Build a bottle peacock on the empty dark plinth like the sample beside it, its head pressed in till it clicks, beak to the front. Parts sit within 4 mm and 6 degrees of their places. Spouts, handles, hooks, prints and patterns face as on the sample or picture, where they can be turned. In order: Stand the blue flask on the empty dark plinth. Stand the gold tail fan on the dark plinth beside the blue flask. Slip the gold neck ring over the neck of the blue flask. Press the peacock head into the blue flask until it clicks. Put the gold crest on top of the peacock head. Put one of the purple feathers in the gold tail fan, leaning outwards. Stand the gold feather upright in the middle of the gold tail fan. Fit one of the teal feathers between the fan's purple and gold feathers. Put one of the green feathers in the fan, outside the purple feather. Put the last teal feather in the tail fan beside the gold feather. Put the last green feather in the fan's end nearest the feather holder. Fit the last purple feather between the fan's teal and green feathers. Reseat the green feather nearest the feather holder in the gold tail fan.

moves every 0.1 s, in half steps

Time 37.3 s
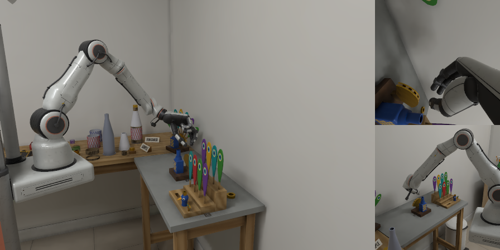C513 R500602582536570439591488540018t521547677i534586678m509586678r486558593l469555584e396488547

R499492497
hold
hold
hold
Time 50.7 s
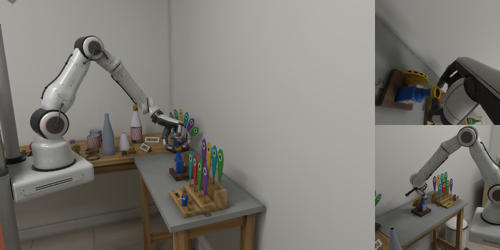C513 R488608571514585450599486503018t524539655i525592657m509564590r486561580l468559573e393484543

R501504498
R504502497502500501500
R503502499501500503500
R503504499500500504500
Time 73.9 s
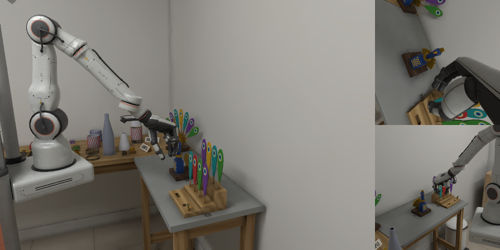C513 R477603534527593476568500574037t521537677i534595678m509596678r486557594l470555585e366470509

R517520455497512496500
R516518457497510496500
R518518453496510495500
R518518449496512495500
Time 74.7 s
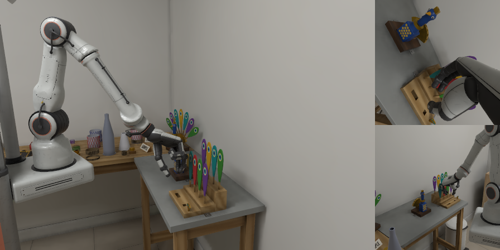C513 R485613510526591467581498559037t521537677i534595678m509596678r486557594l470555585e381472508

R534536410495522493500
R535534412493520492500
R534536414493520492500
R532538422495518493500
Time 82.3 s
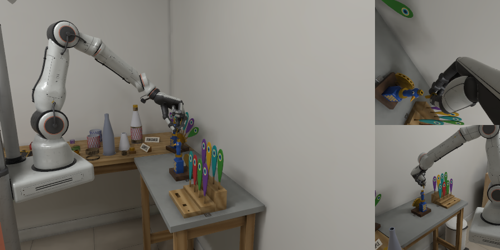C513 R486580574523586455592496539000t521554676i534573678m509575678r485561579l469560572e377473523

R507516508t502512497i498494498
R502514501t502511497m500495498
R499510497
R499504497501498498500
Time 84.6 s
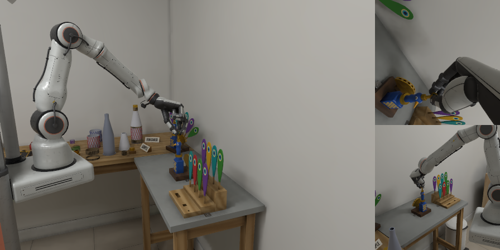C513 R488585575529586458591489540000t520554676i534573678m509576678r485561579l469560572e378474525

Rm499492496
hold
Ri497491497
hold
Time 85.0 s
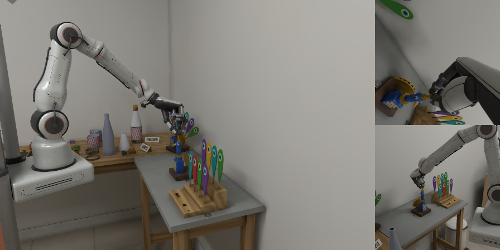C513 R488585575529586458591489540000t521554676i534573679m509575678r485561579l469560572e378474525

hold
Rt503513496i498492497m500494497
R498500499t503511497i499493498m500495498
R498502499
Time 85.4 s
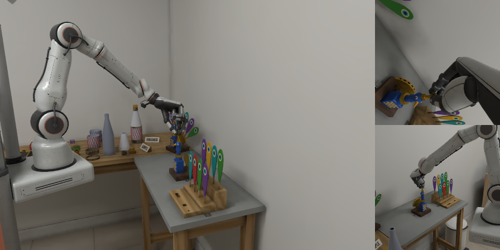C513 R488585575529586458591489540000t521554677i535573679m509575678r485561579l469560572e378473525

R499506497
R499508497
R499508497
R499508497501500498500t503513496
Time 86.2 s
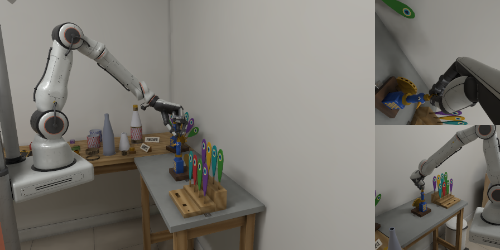C513 R488588575530586458591488540000t520552677i533570678m508575678r485561579l469560572e379474526

Rt505517495m500494497
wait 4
Rt504516495i499496498
Rt502507498i500498500m500498499
Rt500499500i500501500m500501500
Rt500499500
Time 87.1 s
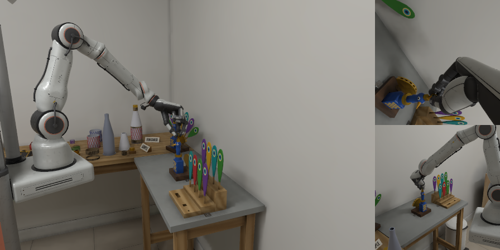C513 R488588575530586458591488540000t520551677i534570678m509575678r485561579l469560572e379474526

Rt500499500i500503501m500502500
Rt501499500i500505501m500503500
Rt501498499i500506501m500504500
Rt501493499i501515500m500508500r500500504l501497504
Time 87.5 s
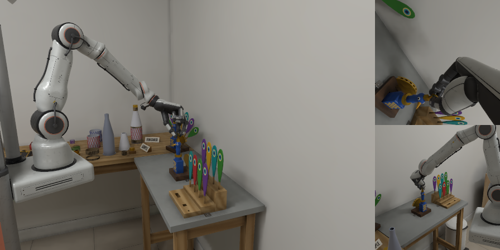C513 R488588575530586458591488540005t520548677i532570678m509578678r485561579l469560572e379474526

Ri501514498r500498505l501496506
Rt501497500i501516500r500497510l500499506
Rt500502500i500505499r500499506l501499503
Rt500505500i500501500r500500505l501500502
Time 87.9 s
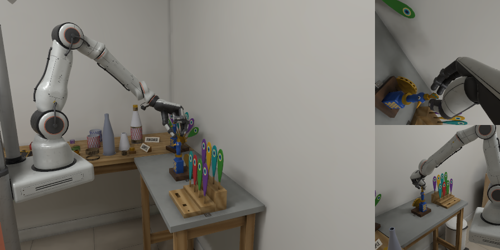C513 R488588575530586458591488540021t521544676i534588678m509585678r486558588l469557579e379474526

Ri500498500r500500503l501500502
Rr500500503l500500502
Rr500500503l500500502
Ri500499500m500499500r500499503l501499504
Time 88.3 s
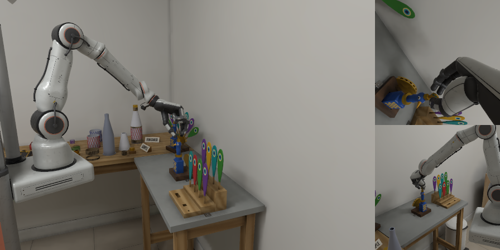C513 R488588575530586458591488540016t521548676i534586678m509585678r486558592l469556582e379474526

R499500497500502500500t500504500i500494500m500495500
R497500496500504504500
R497500496499506506500i500494499m500495500
R499500497496506507500t500503500i500494499m500495500
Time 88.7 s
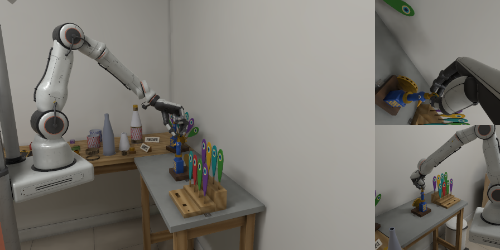C513 R487588574525586456593491537006t521552676i534579678m509579678r486557594l470555584e380474527

R499502497497504505500t500503500i500495500m500495500
Rt500503500m500495500
Rt500501500i500501500m500499500
Rt501506498i499498499m499498498r500500498l500500499
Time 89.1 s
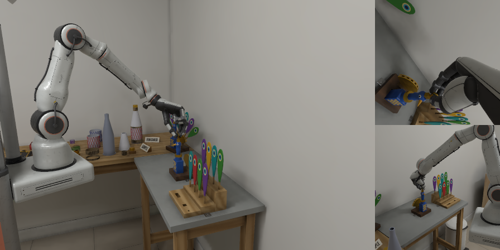C513 R487588574523586455593493536002t521553677i534576678m509576678r486557594l470555584e380475527

Rt501512496i499496498m499496497r500500496l501500496
Rt502514495i498494497m499493496r500500496l501501496
Rt501512496r500500496l501501496
Rt501512496i498493498m500493497r500500496l501501496
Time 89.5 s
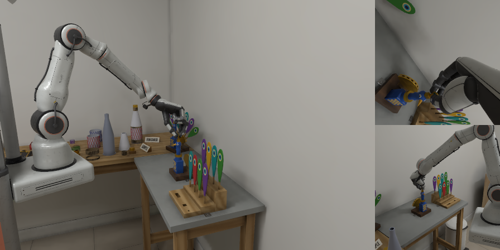C513 R487589574523586455593493536000t521555676i533576677m509576677r486557589l470556580e381475527

Rt501510497i499494498l500500498
Rt501505499i500497499m500497499r500501500
Rt500500499i500501500m499501500r500500503l500500502
Rt500499500i500502500m499502500
Rt500499500i500502500m500502500
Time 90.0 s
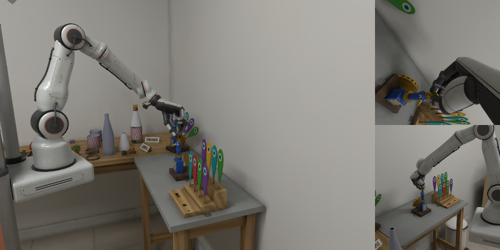C513 R487588574523586455593493536002t521554676i533577678m508577678r486557590l470556580e380475527

Rt500498500i500502500m500502500
Rt500496500i500504500m500504500
Rt500495500i500505500m500506500r500500502l500500502
Rt500497501i500505500r500500503
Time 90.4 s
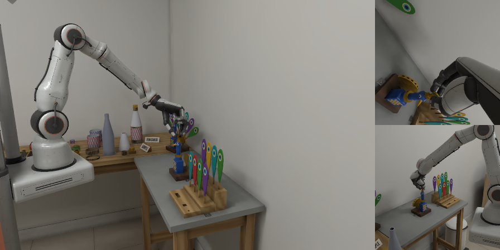C513 R487588574523586455593493536010t521550676i533581678m508582678r486557590l470556580e380475527

Rm500503500l501499503
Rt500499500r500500502l500500502
Rt500499500m500501500l500500502
Ri500501500l500500502
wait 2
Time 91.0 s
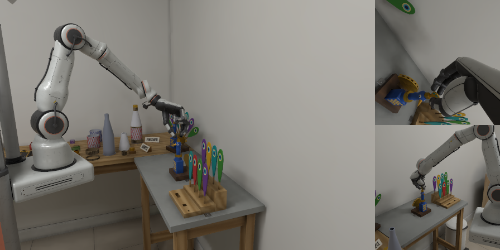C513 R487588574523586455593493536016t521548677i533585678m508585678r486557594l469556585e380475527

R498490499
R499482497
R502472492
R509466482
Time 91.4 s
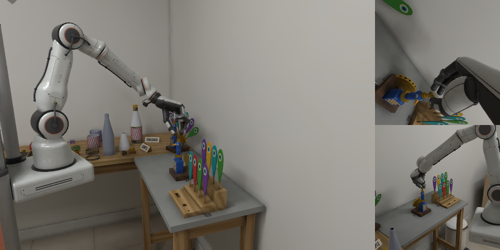C513 R488584573524586455593493536016t521548677i533585678m508585678r486557594l469556585e379474526

R523462469499500502500
R535464455
R546472439499498502500
R554480429499498502500
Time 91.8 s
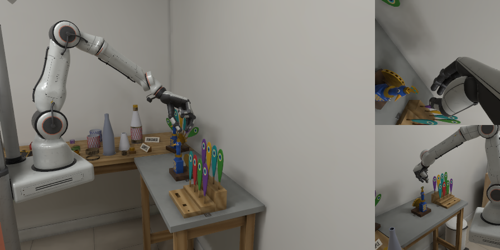C513 R496578562522586455593495537016t521548677i533585678m508585678r486557594l469556585e378473522

R560484421499500502500
R560484421499500502500
R558486420499498502500
R556488425499498502500
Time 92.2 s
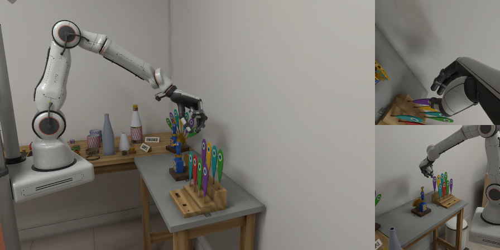C513 R509575545520587455593498538016t521548677i533585678m508585678r486557594l469556585e381473518

R548498435
R538510450
R524526463498500499500
R513538475
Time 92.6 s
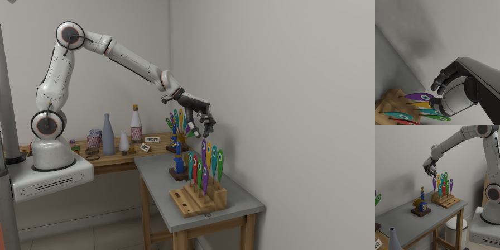C513 R517579535519587454593499538016t521548677i533585678m508585678r486557594l469556585e387475517

R505548487
R503550490
R502546492
R501536494
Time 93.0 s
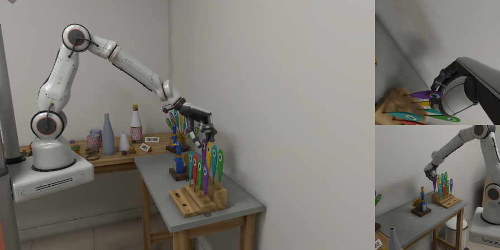C513 R518589533520587454593499538016t521548677i533585678m508585678r486557594l469556585e392476518

R498526495
R498514495
hold
R498500499
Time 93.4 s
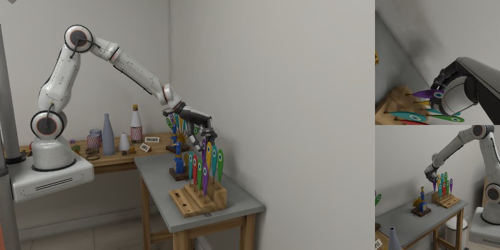C513 R518592532520587454593499538016t521548677i533585678m508585678r486557594l469556585e394477519

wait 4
R497498501
hold
hold
hold
Rt500505500i500496500m500495500
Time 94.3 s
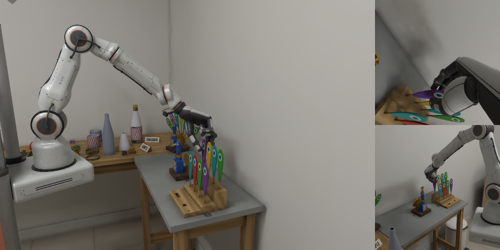C513 R518592532520587454593499538016t521548677i533585678m508585678r486557594l469556585e394477519

hold
Rt500505500i500496500
Rt500504500i500496500m500495500
Rt500504500i500496500
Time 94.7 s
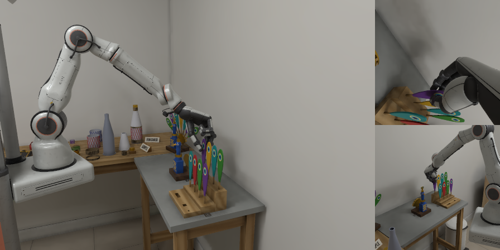C513 R518592532520587454593499538004t521554677i533580678m508578678r486557594l469556585e394477519

Rt500504500i500495500m500495500
Rt500499500i500495500m500496500
Rt501504498i500499499m500498499l501500499
Rt501513496i499497498m500496497r500501497l501500497
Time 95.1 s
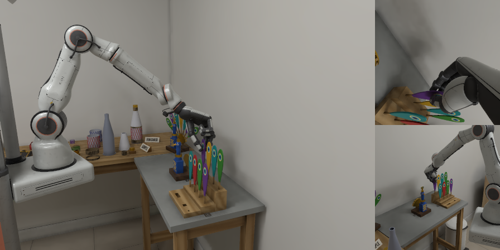C513 R518592532520587454593499538001t521554677i534577678m509576678r486557594l470556584e394477519

Rt502521493i498495497m500494496r500500496l501500496
R498496499t502520493i498492497m500492496r500500496
R498490499i498491497r500500496l501501496
R498480499m499491496r499500496
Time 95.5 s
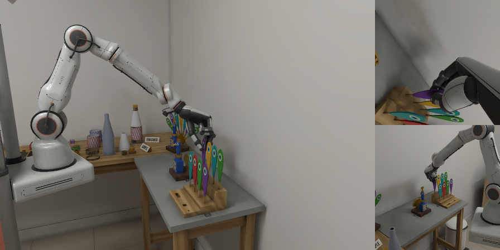C513 R518591532520586454593499538000t522557676i533578678m510576678r486557588l470557579e393477519

R498470499r499500496l501501497
R498462499r500501496l500501497
R498454499
R494454506r500501496l500501497
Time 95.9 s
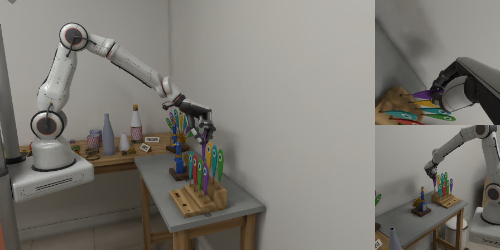C513 R518583532520586454593498538000t522557676i533578678m509576678r486558584l470558576e390476517

R490460519496500498500
R482472538492500498500r499501497l500501497
R474486561487500495500
R467496580484498492500r499502498
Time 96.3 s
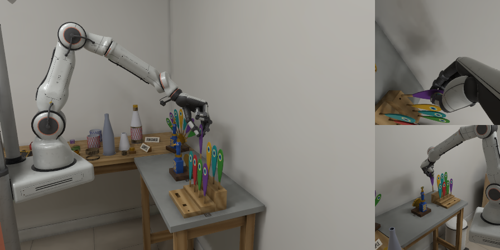C513 R514578542523582448592498538000t522557676i533578678m509576678r486558580l469559573e387475519

R462506593482498491500
R460508597481500492500
R459510598480500491500r500502499
R458510600480500491500
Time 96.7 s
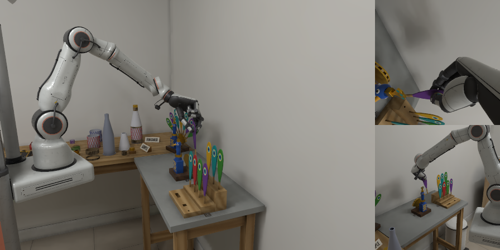C513 R506579563529572437592497539000t522557676i533578678m509576678r486560579l469559572e388477529

R459512598481498492500
R459510598481498492500
R460510597480500491500
R459510598481500490500
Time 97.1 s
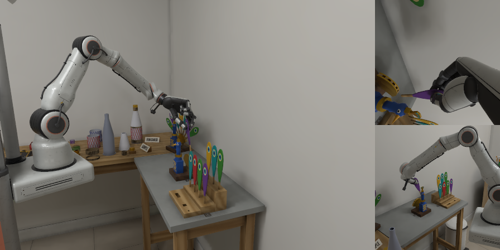C513 R498581585533560427592497540000t522557676i533578678m509576678r486561579l469559572e391484544

R460510597482498491500
R460510592481498492500
R462512589481500492500
R469516576483500493500
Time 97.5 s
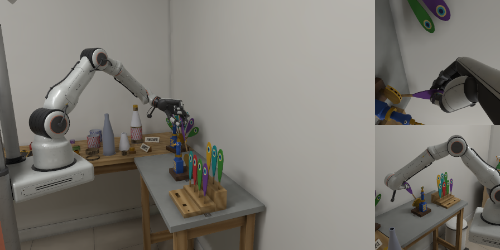C513 R490583606537547420591497541000t522557676i533578678m509576678r486561579l469559572e392495561

R477518556488498493500
R486520531491498495500
R497518505
R504516493
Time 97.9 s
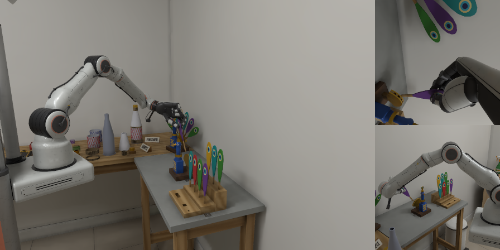C513 R487586612539541418591497542000t522557676i533578678m509576678r486561579l469559572e392503570

R503510490500500500500
R502506492
R500502496
hold
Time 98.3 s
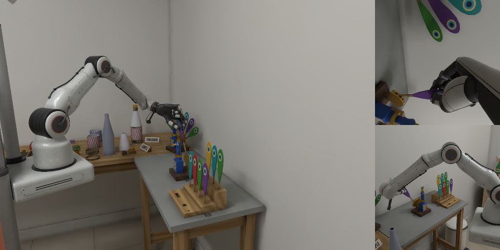C513 R488588611539541417591497541000t522557676i533578678m509576678r486561579l469559572e392504570

hold
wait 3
R503498495
hold
hold
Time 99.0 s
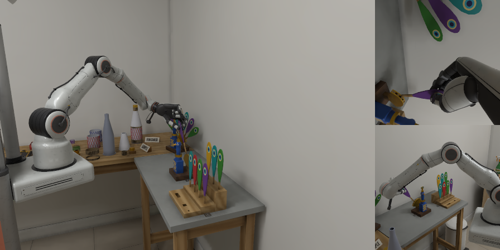C513 R488588610539541417591497542000t522557676i533578678m509576678r486561579l469559572e392504570

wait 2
R497498496
R498498495
R499500493
R499502493
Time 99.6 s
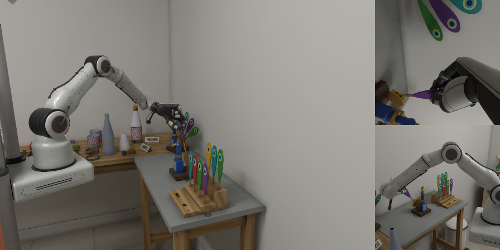C513 R488588610539541417591497542000t522557676i533578678m509576678r486561579l469559572e392503569

R499502493
R501502494t501517494m499490495
R502504492
R502506492
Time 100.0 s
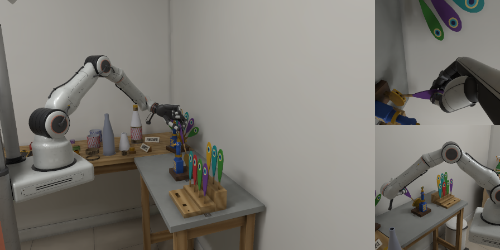C513 R488589609539541417591497542000t521557676i533577678m509576678r486561579l469559572e393503569

R502506492499498502500
R503510490498496504500
R504512488497496505500
R506512489499496506500
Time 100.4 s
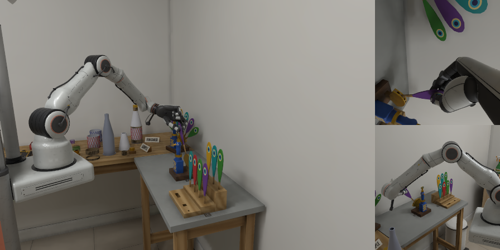C513 R489591609540540418590499544000t521557676i533577678m509576678r486561579l469559572e393503569

R506510489499496506500
R504510488
R504510488499498502500
R504512488
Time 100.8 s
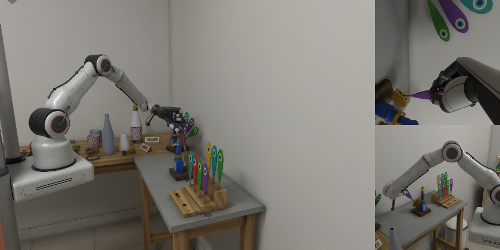C513 R490593608541541418589503546000t521557676i533577678m509576678r486561579l469559572e393502568

R503512486
R502512488
R504510488
R504510488
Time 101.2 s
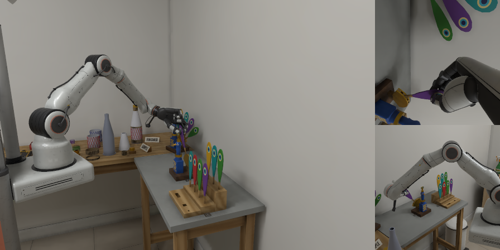C513 R490594606541541418589503546000t521557676i533577678m509576678r486561579l469559572e394502568

R503510490
R499498497
hold
hold
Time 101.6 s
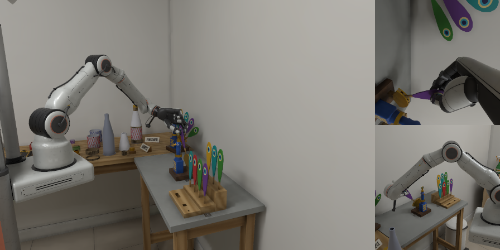C513 R490595606541541418589503546000t521557676i533577678m509576678r486561579l469559572e394502568

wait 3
Rt502512496i499494498m499493497
Rt500504499i500498499m500498499
Rt500499500i500501500m500501500
Rt500499500i500502500m500501500
Rt500498500i500502500m500502500
Rt500498500i500502500m500502500
Rt500494500i500506500m500507500r500499502l500499502
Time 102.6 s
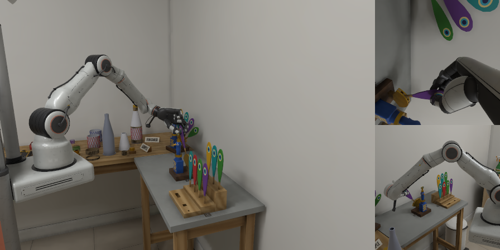C513 R490595606541541418589503546004t521554676i534580678m509579678r486561579l469559572e394502568

R499498497i500505500r500498506l500498505
Rr500498505l500498504
Rr500498509l501498507
R499496497l501500505
